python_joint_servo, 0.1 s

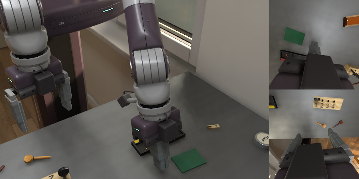R joints 17 7 48 99 0 25 -17, 367 -283 129, 1 0 -100, 0 -100 0, 94. L joints -34 79 6 38 -9 45 32, 579 -137 36, 24 -3 -97, -13 -99 0, 1. Torso joints 742. Camera 830 -456 513, -59 56 -58, 69 73 0
right.servo_j([0.296, 0.130, 0.838, 1.737, -0.003, 0.429, -0.293])
right.gripper.move(0.094)
left.servo_j([-0.600, 1.380, 0.112, 0.655, -0.153, 0.783, 0.565])
left.gripper.move(0.001)
torso.move(0.742)

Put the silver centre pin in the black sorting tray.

left.servo_j([-0.598, 1.375, 0.115, 0.659, -0.153, 0.781, 0.564])
left.gripper.move(0.004)
